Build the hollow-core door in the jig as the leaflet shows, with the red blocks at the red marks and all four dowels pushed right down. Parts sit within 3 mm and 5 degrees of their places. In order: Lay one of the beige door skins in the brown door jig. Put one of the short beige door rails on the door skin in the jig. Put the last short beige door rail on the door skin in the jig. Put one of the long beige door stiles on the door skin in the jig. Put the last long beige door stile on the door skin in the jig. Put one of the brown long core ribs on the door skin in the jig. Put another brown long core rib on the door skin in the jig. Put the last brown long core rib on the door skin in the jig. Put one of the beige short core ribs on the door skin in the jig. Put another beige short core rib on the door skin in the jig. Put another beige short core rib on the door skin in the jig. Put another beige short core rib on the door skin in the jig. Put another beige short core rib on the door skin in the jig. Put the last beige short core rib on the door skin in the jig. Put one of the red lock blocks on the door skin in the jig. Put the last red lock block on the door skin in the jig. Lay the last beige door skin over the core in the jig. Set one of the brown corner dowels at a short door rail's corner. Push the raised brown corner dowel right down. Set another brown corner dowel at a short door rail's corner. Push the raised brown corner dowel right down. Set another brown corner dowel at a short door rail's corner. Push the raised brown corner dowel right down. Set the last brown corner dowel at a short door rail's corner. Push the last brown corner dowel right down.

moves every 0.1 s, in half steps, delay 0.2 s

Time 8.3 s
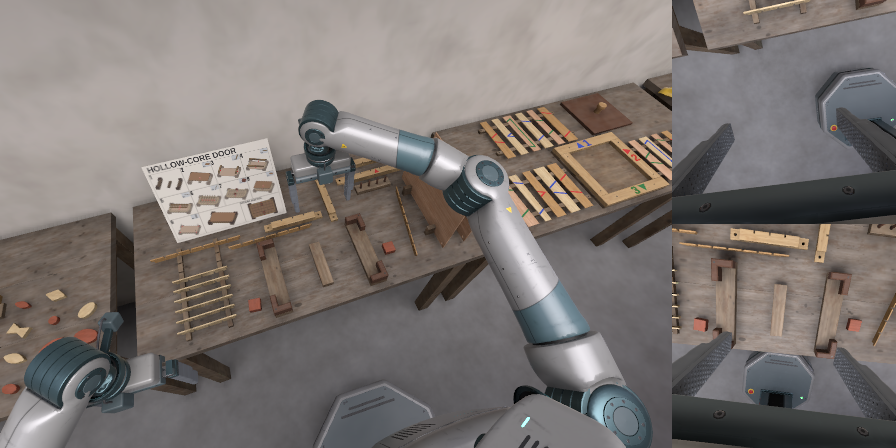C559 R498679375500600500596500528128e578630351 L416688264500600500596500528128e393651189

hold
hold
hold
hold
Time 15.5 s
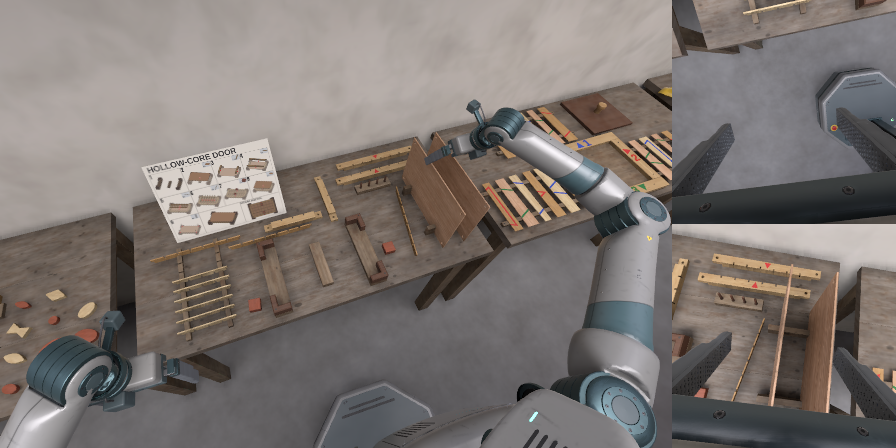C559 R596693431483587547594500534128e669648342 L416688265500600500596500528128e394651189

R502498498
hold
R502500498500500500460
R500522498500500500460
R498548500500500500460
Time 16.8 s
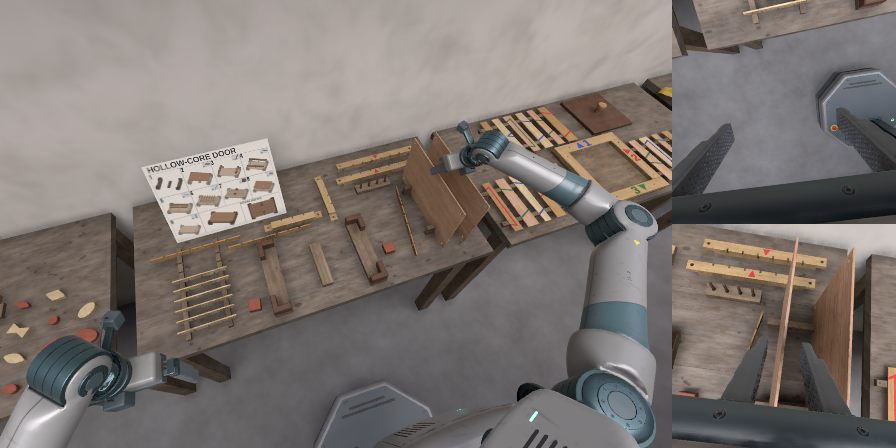C559 R595713432484587547595500533040e669658342 L416688265500600500596500528128e394651189

hold
R502504498
hold
R502500498500500500460
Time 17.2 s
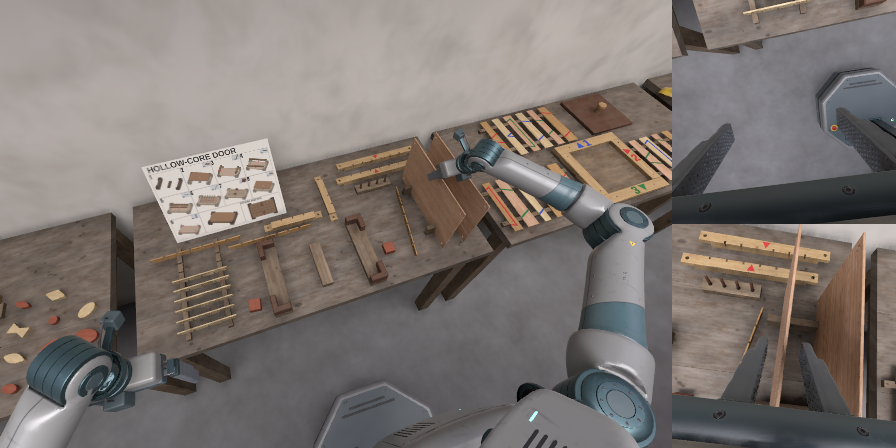C559 R595718432484586547595500533040e669659342 L416688265500600500596500528128e394651189

hold
hold
hold
R502498498
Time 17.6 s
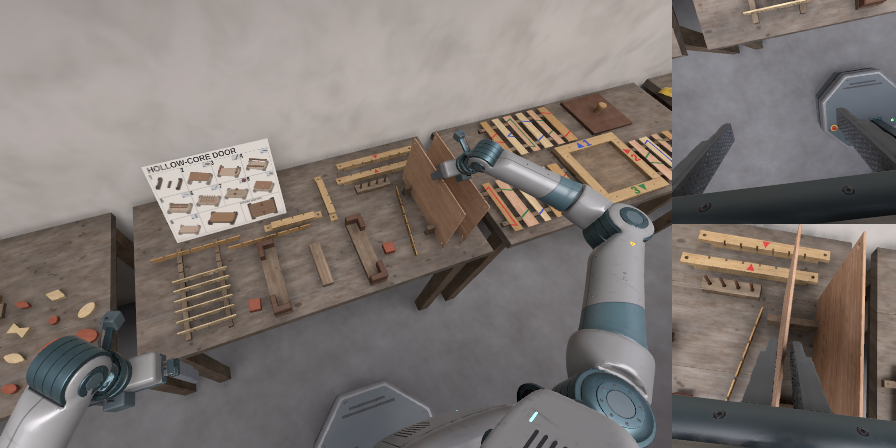C559 R595718432484587547595500533004e669659342 L416688265500600500596500528128e394651189

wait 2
R502462498
R501428496
R495396491504496497500
R483388480509492491500
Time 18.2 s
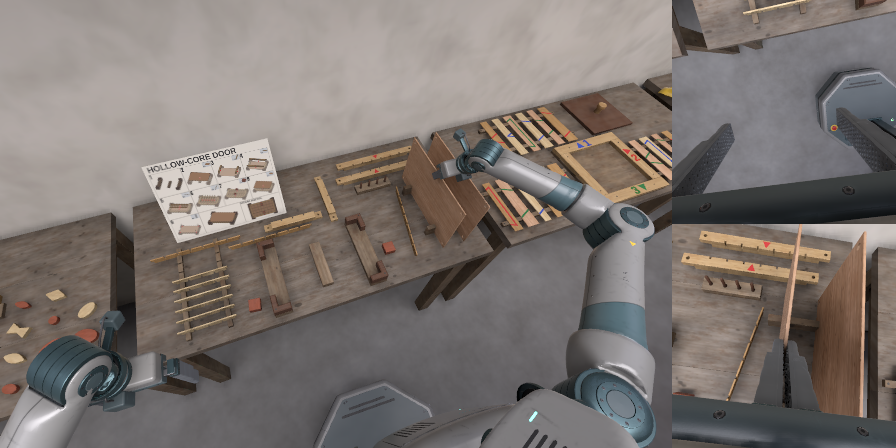C559 R595716432483587547595500533004e669659342 L416688265500600500596500528128e394651189

R457412456523480481500
R430444432536470471500e493476505
R408474415545460464500
R398490406549456462500
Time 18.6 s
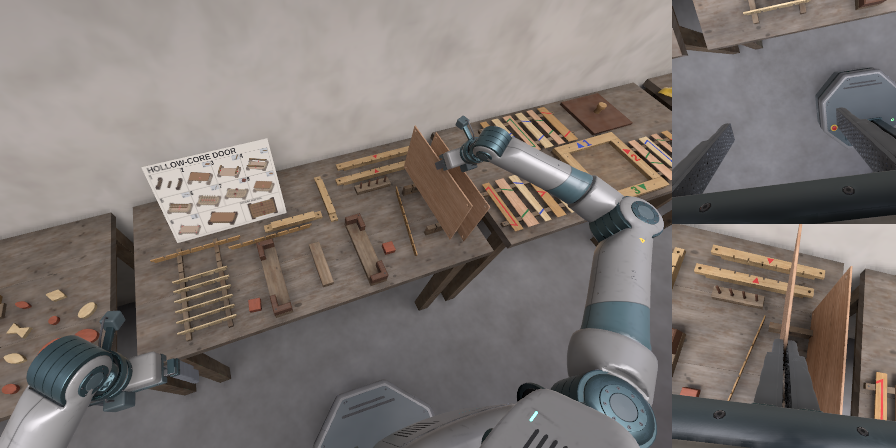C559 R590700427487583554591489540004e669652342 L417688265500600500596500528128e394651189

R392502403549452464500
R390516399551450466500
R387530398553450469500e452542524
R385538396552448471500e438548526
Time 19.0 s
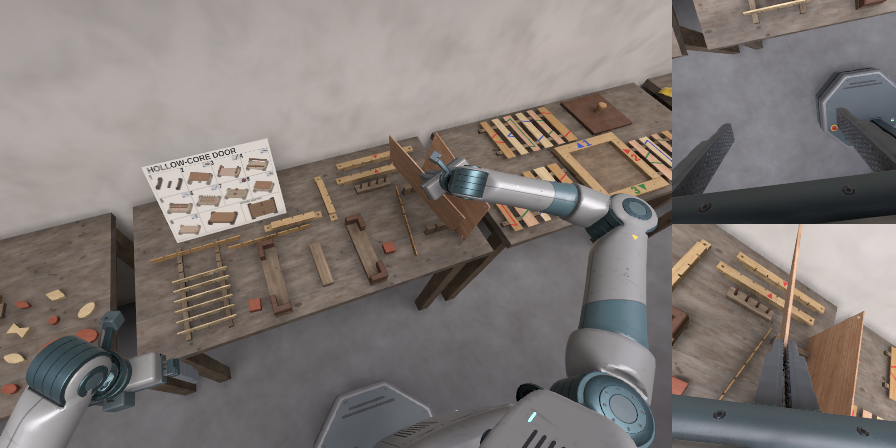C559 R575700414488570570576461552004e666653344 L416688265500600500596500528128e393651189

R383550394552450473500
R383558394550450474500
R383566394550450476500e425588518
R385572394549450478500e420588513
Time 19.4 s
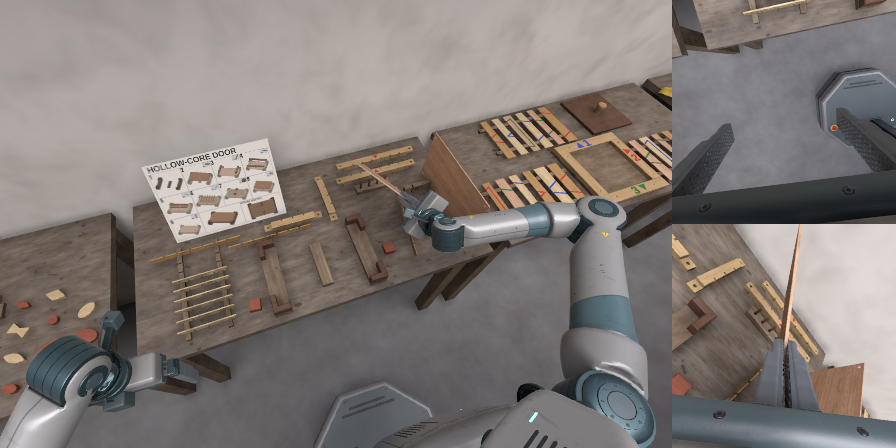C559 R557706399477550583552434554004e658660348 L416688265500600500596500528128e394650189

R389578394547452480500e416590507
R389582392547454482500e415592503
R391586395545454482500e411588498
R391588393545454482500e410586492
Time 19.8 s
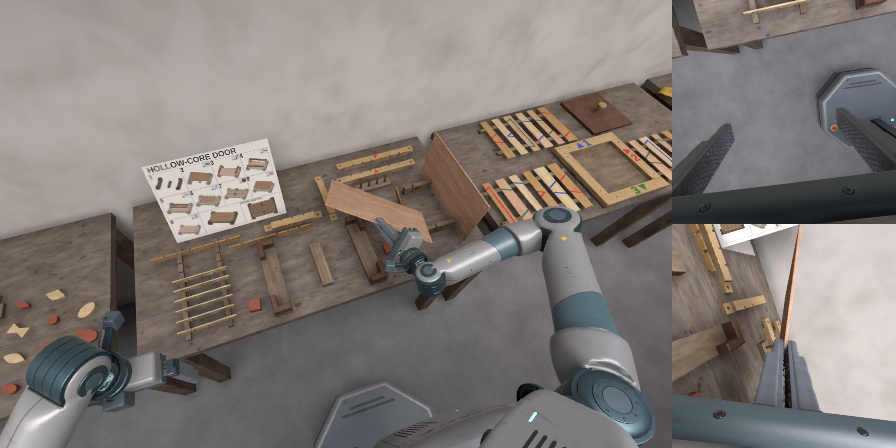C559 R536720381457530585527414543004e642678351 L416688265500600500596500528128e394650189

R393590395547456484500e407584488
R395590393546458486500e403582483
R397590395548460486500e400580477
R403586398546462488500e414584466
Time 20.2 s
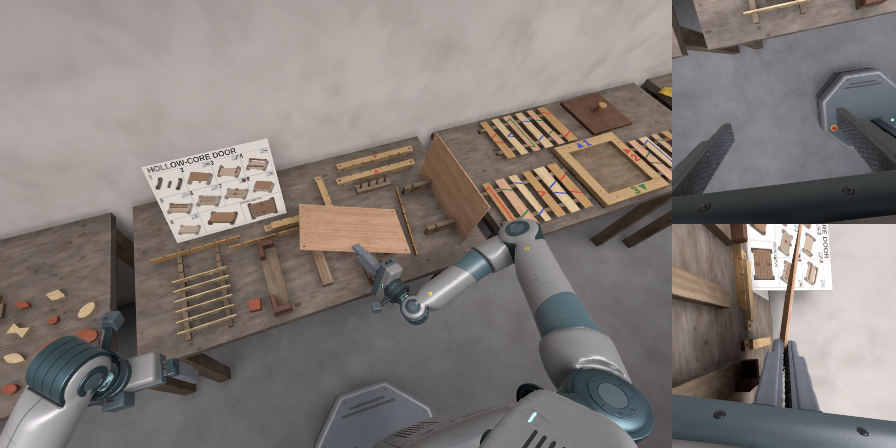C559 R520733367441516579511405527004e631688350 L416688265500600500596500528128e394650189

R421576415538470491500e441582462
R444566436529478492500e462568465
R469554462
R486544482508494497500
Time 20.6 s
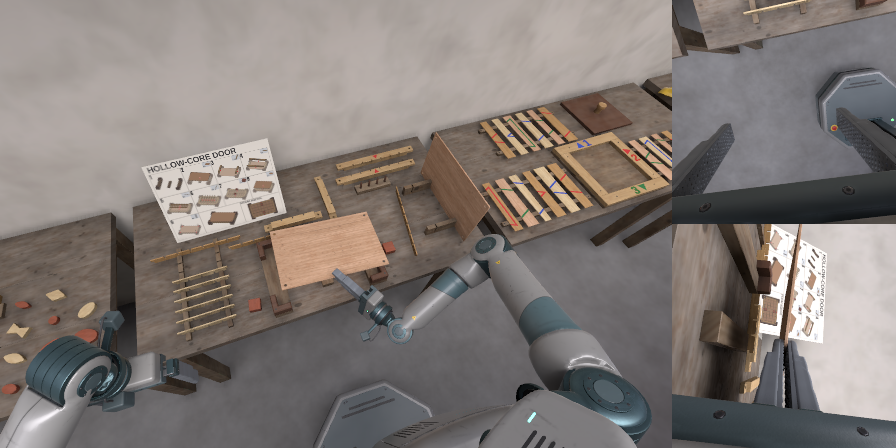C559 R504748351426502568501400504004e616704344 L416688265500600500596500528128e394650189

R495528493
R500514498
hold
hold
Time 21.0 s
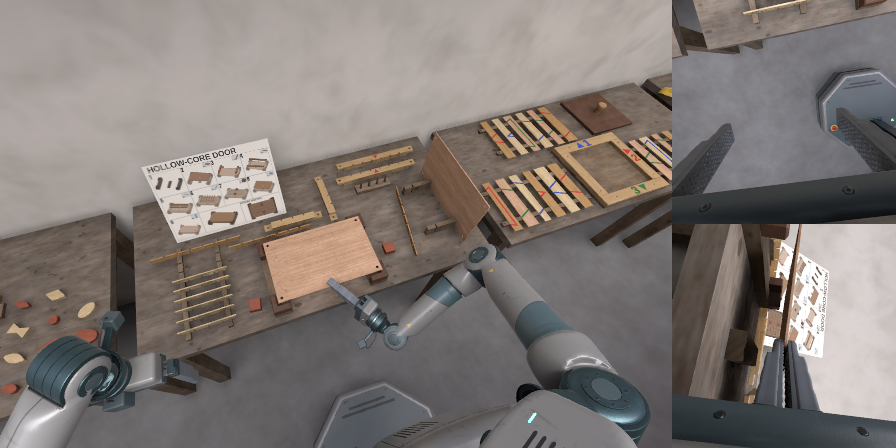C559 R502754348424501566500400501004e615709341 L416688265500600500596500528128e393650189

hold
hold
hold
R504498501504500503500
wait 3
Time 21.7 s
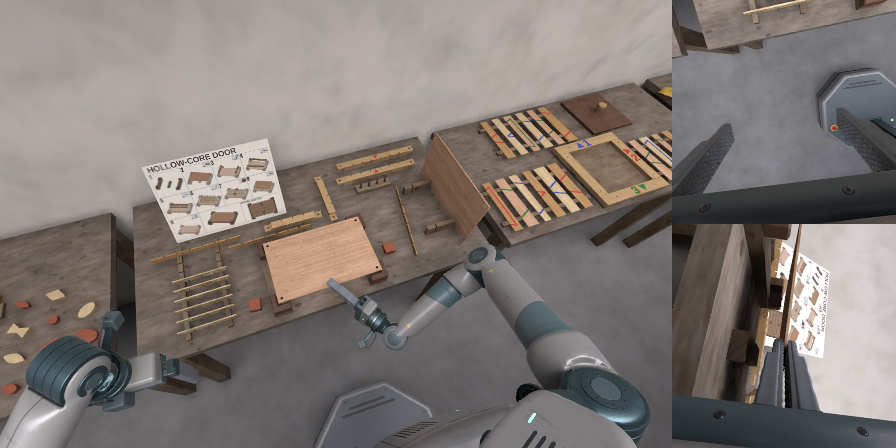C559 R502754349424500566500400500004e615709341 L416688265500600500596500528128e393650189

hold
R500498498
R498500498
R496506497
R498512498
R500518498
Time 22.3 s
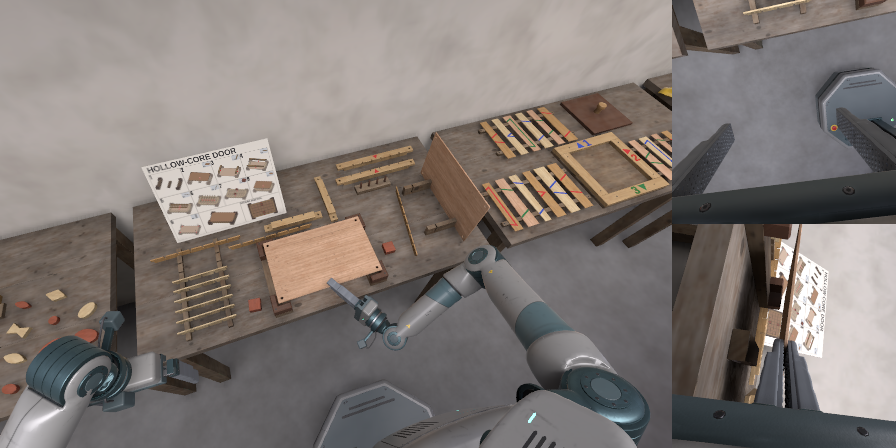C559 R502755349425500566500400500004e614709341 L416688265500600500596500528128e393650189

R500522498
R502528498e500522484
R502534498e509532475
R504542499e510536473
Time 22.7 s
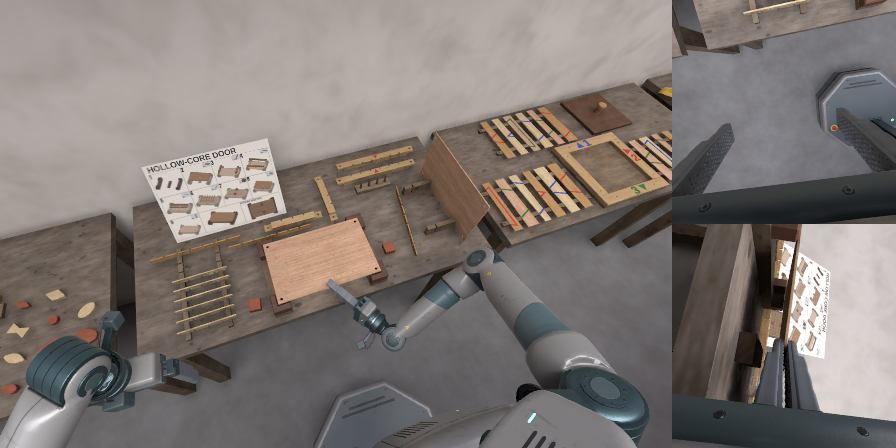C559 R501758349425499566500400499004e614712339 L416688265500600500596500528128e393650189

R502540498
R502526500
R502512498
hold
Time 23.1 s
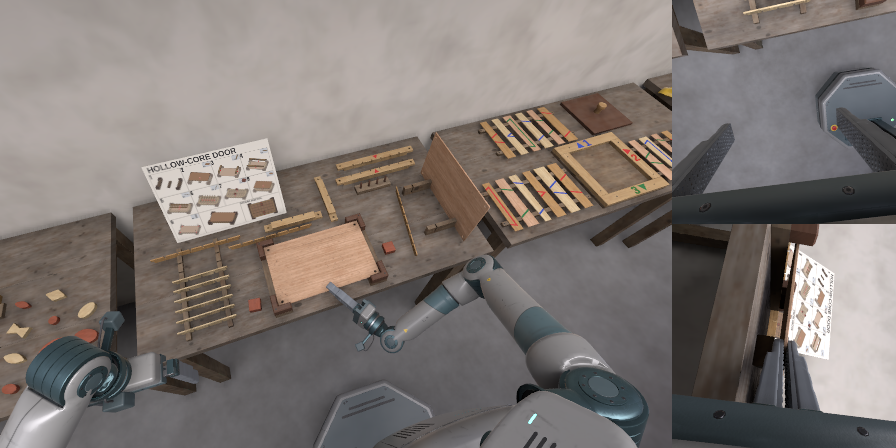C559 R501764348424500566500400500004e615717336 L416688265500600500596500528128e393650189

hold
hold
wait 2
R502498498500500500510
R502498498500500500509
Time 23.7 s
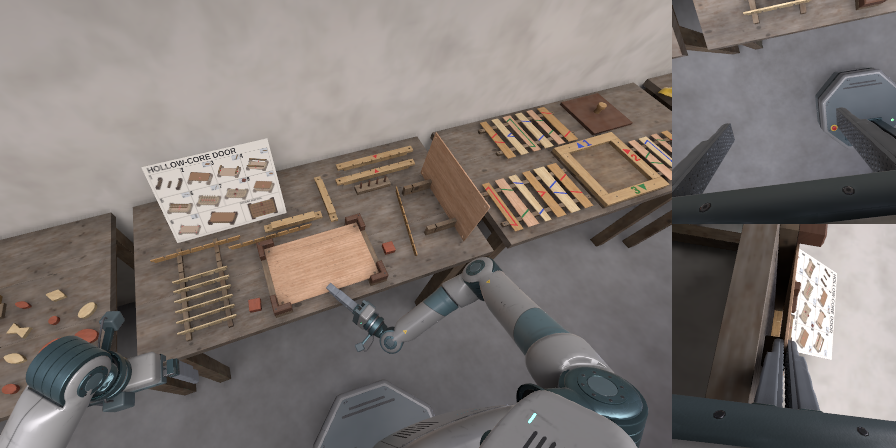C559 R501765348425500566500400499004e615717335 L416688265500600500596500528128e393650189

hold
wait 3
R520498485
R538494469
R550486458
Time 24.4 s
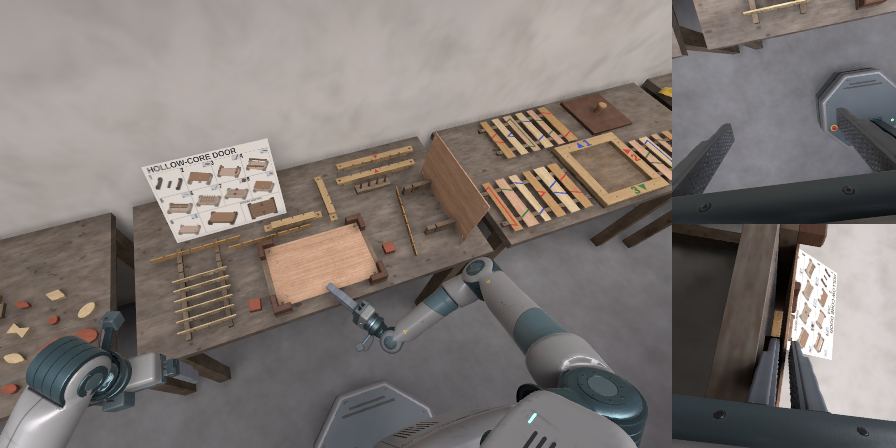C559 R501765348425500566500400500013e615717335 L416688265500600500596500528128e393650189

R552470459e540494501
R536430471e534474517
R524396487500500498527e530450534
R517384510491498489500e533418553
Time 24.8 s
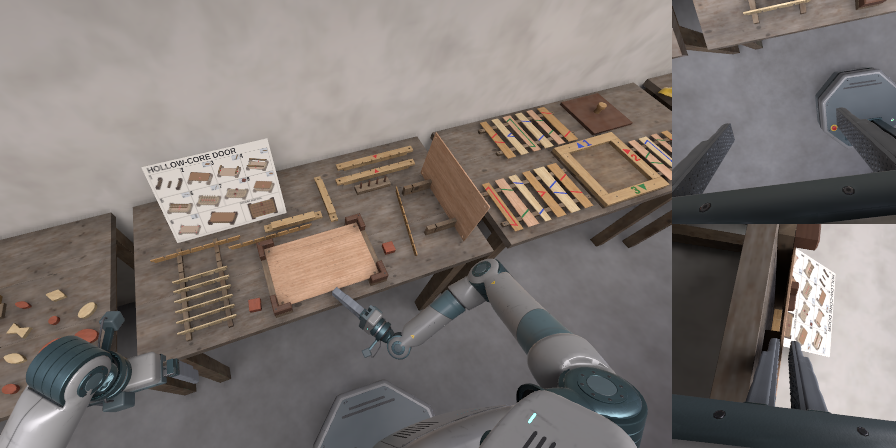C559 R507764343425500566500400500013e620718334 L416688265500600500596500528128e393650189

R522398533483496474500e544390564
R531432555471494458500e562372565
R539464568463492445500e562350565
R545486573458490438500e548326565
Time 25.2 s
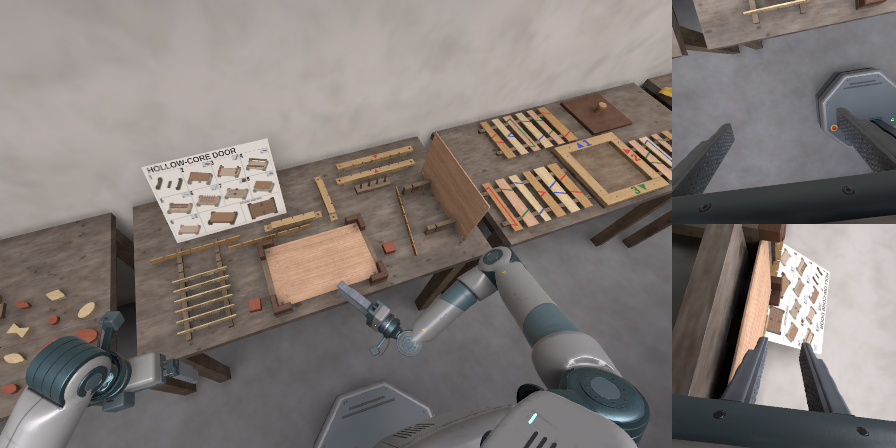C559 R511748343424507565494400504040e626707341 L416688265500600500596500528128e393650189

R549492573456490438500e524302562
R551496571456492438500
R552496567456492438500
R554494566456494438500
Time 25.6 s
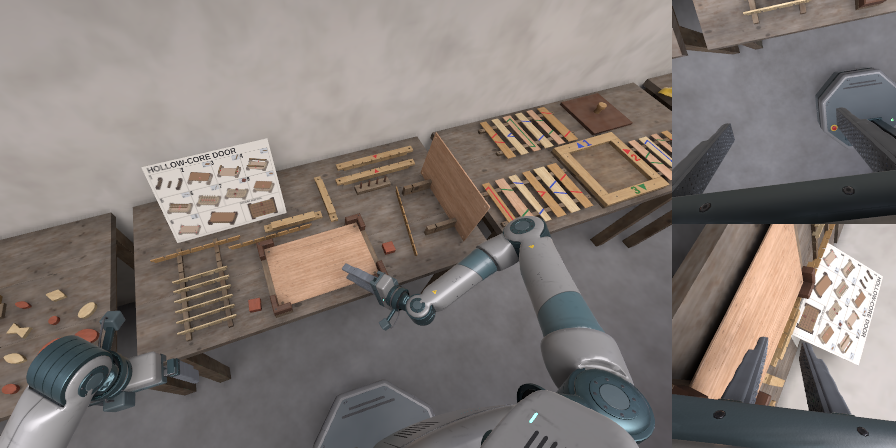C559 R517744355429542557464410522040e634682352 L416688265500600500596500528128e394650189

R551490559459494444500
R545488552466496451500
R539490543471496460500
R535492539475498462500
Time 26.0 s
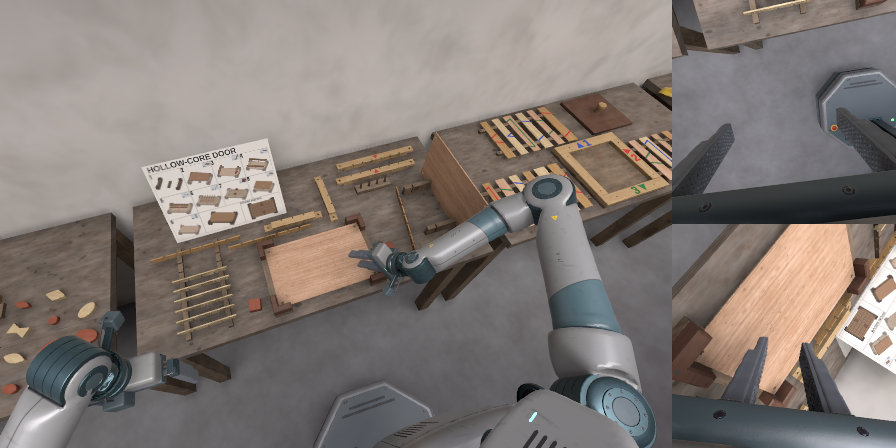C559 R526744367449577538433437540040e627641357 L416688265500600500596500528128e394650189

R535492537476498465500e371352469
R533488539478498467500e379380466
R529486538482500471500e411424474
R525486536483500474500e451470487
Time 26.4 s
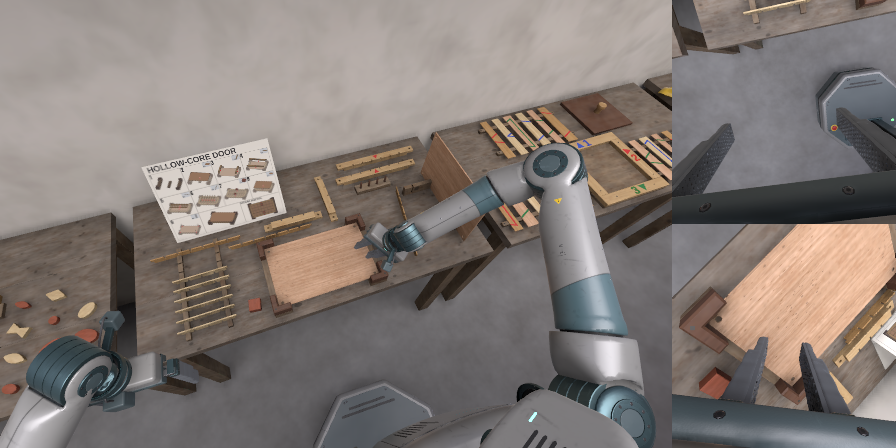C559 R530743372464589526423455545040e616623355 L416688265500600500596500528128e394650189

R524490529483498474500e482506502
R527494526481496473500
R527494522479496473500
R529492524478496471500e500554516
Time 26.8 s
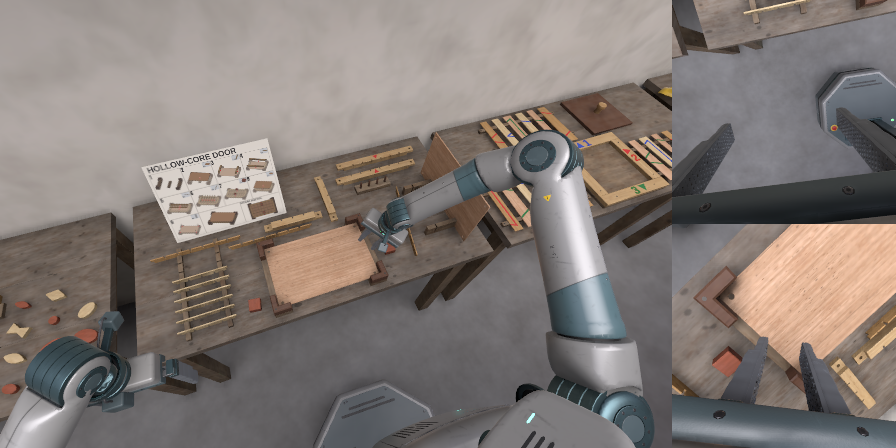C559 R535741379480597516416474548040e605615353 L416688265500600500596500528128e393650189

R531490528476496469500e494564517
R525490524481496475500e490556515
R518494513488498484500
hold
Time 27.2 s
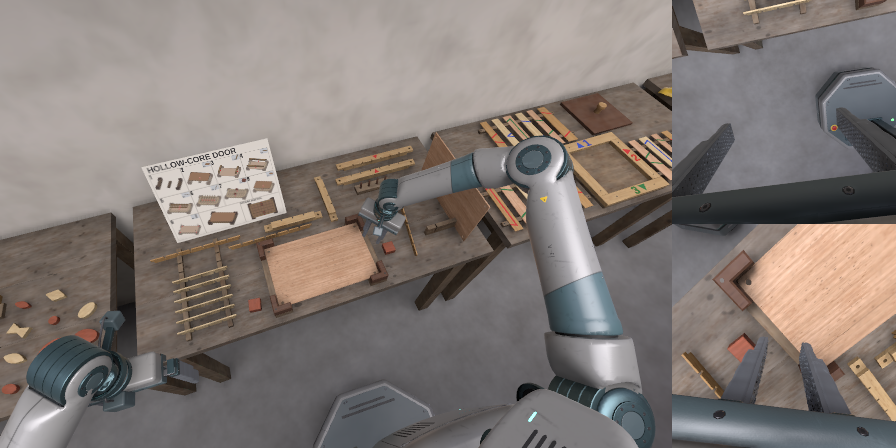C559 R538741383493600506413491548040e606621355 L416688265500600500596500528128e394650189

hold
hold
hold
R502498500
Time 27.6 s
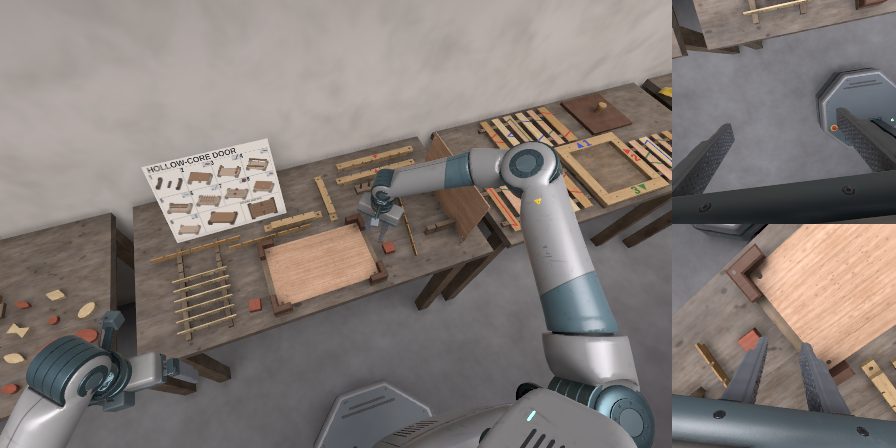C559 R541740385500600500412500548040e605625356 L416688265500600500596500528128e394650189

B503497503
B511492508
B521484514
B530477520
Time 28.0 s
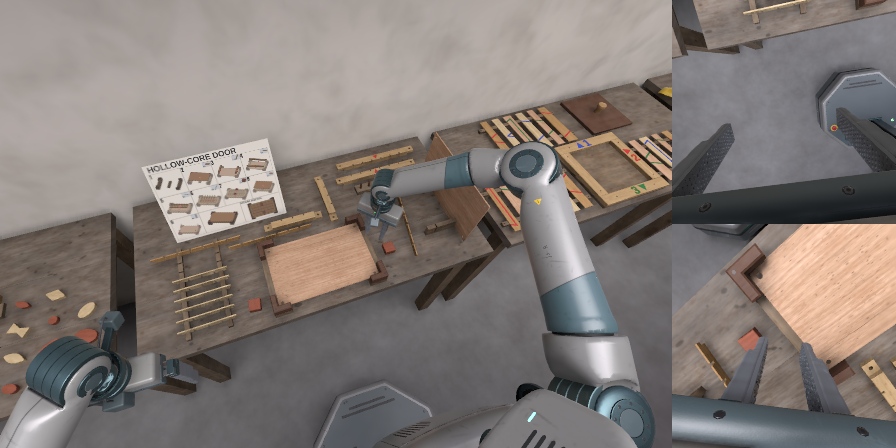C559 R540740385500600500412500547040e605625356 L416688265500600500596500529128e394650189

B538471525
B545467530
B550464534
B553461537
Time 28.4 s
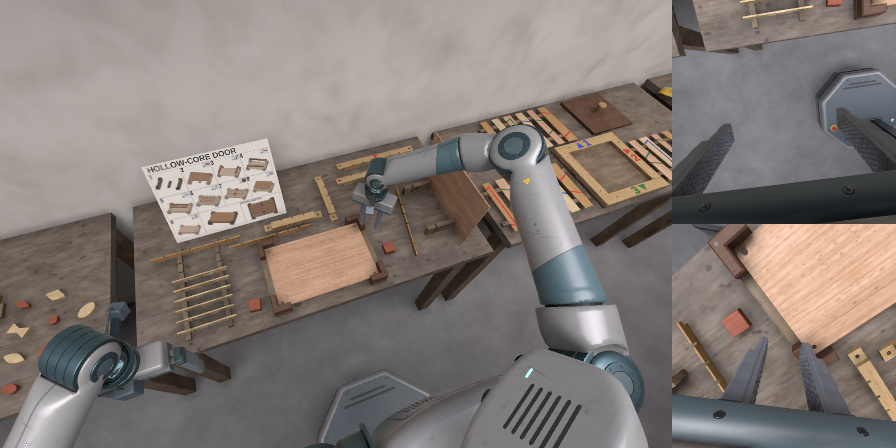C559 R535740400500600500409500542040e601625379 L420688272500600500594500535128e403650196

B555460537
B555460537
B554462536
B550464534
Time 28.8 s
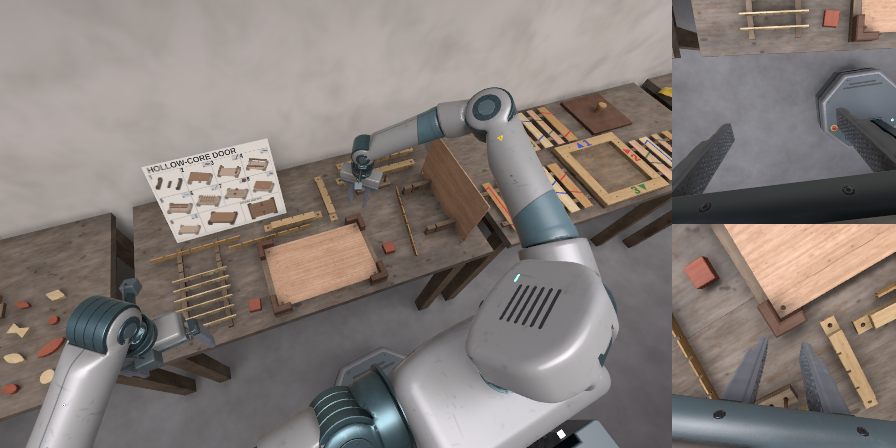C559 R526740420500600500406500533040e595625401 L423688281500600500590500543128e413650203

B544467530
B537472526
B529478520
B521484514
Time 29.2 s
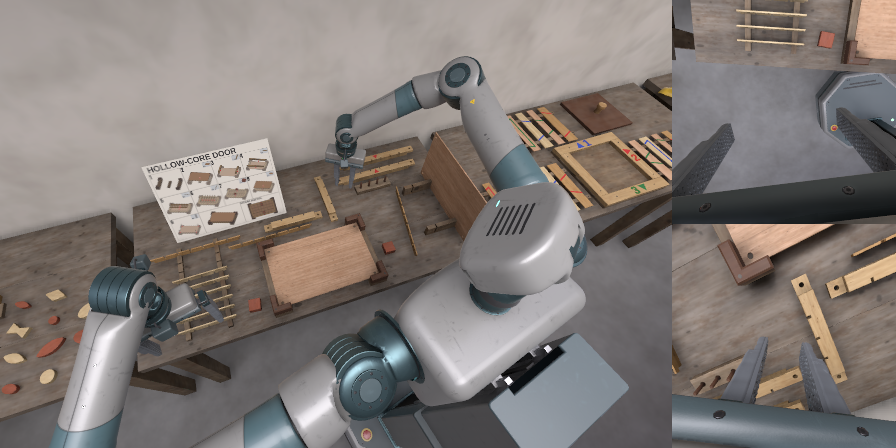C559 R513740443500600500403500522040e582624433 L425688294500600500585500553128e425651214

B511491508
hold
hold
hold
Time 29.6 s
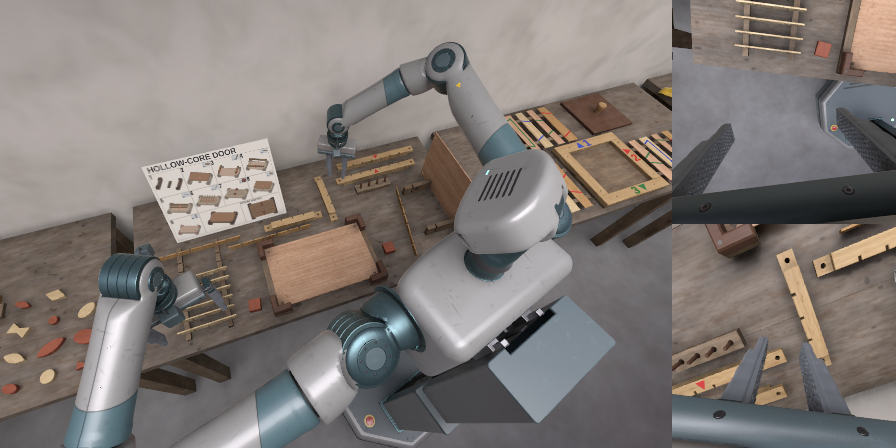C559 R508740450500600500402500519040e579624441 L426688298500600500583500556128e428651217

hold
hold
hold
hold
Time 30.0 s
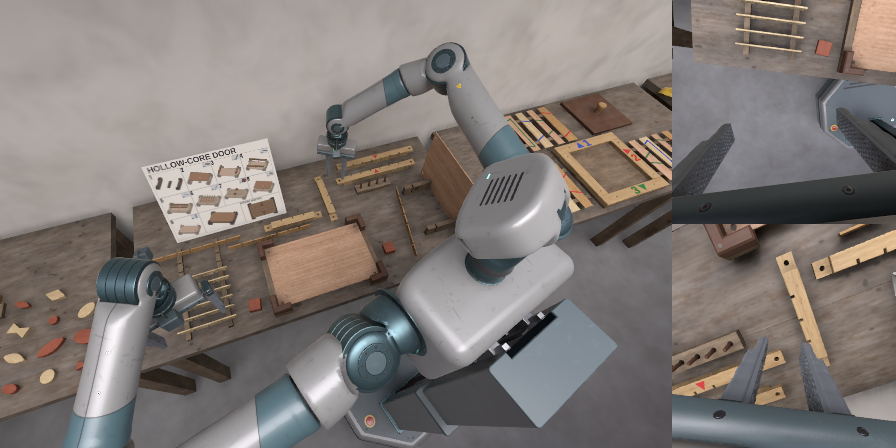C559 R508740449500600500402500519040e579625440 L426688296500600500583500556128e427650218

hold
hold
hold
hold
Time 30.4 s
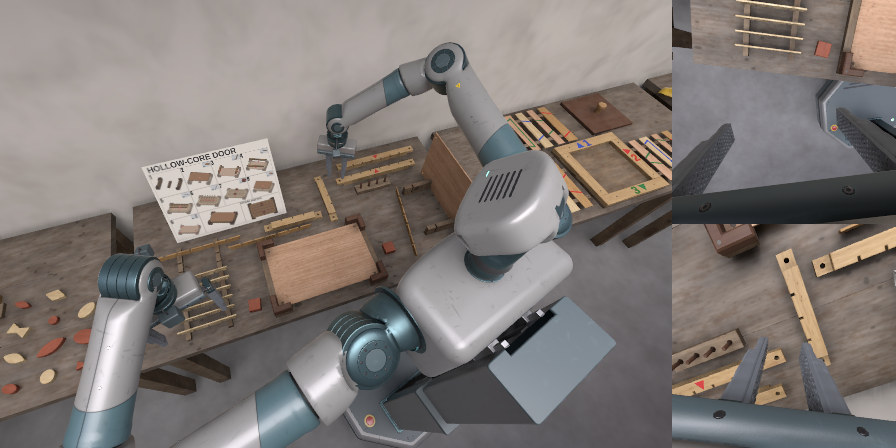C559 R508740449500600500402500519040e579625441 L426688297500600500583500556128e428650218

hold
L502500500
L500500498502502498500
L500502498
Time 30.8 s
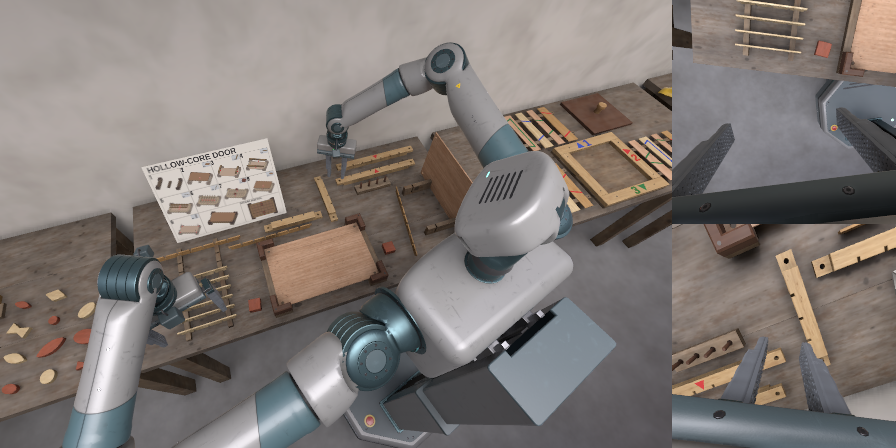C559 R508740449500600500402500519040e579625441 L426688297500600500583500556128e427650218

L501502496502502498500
L500502498502502498500
L500504498504504499500
Re498504500 L498504498504504497500e505516495
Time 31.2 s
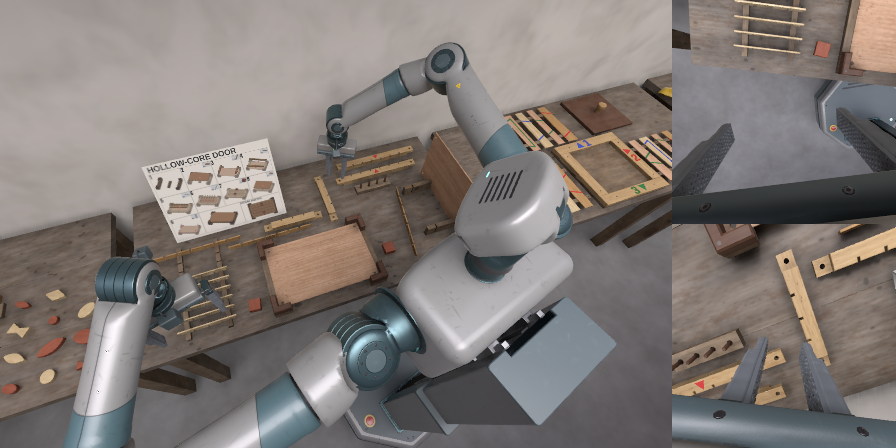C559 R508740449500600500402500519040e579625440 L426689297501600501583498555128e428651217

L498506498506504497500
L498508498506504497500
L498510500506504497500
L498510502506506497500e504524497
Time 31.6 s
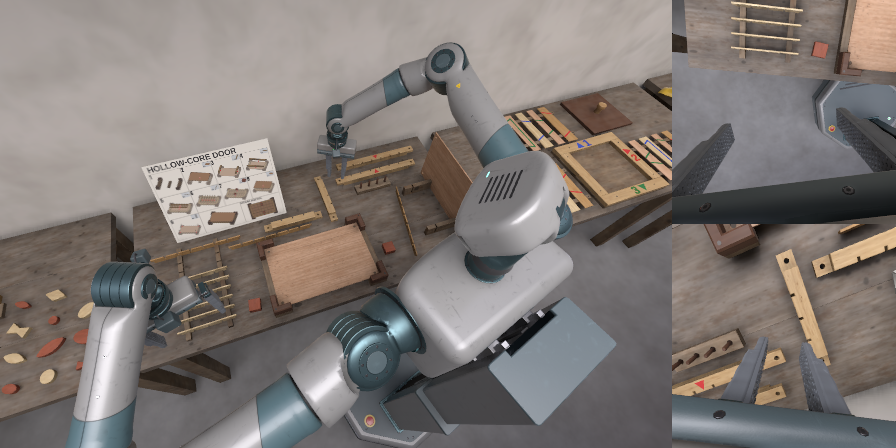C559 R508740449500600500402500519040e579625441 L425690297503600503584496554128e429653216

L498512502509506495500
L497512504509508495500
L499516506511508495500e506530497
L499516508511510495500e504532503
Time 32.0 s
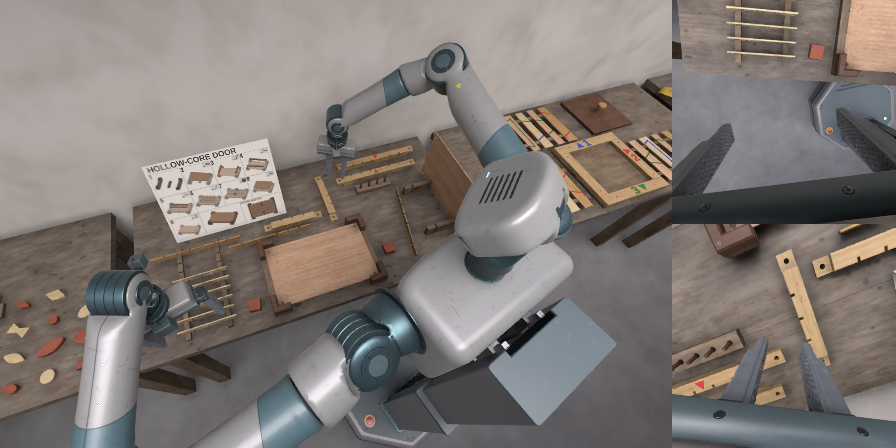C559 R508740449500600500402500519040e579625440 L424692297506600508586491551128e430658214

L500518512511512493500e504538501
L500520514513512494500e503538506
L502522518513514494500e503540504
L503524523515514494500e503544508
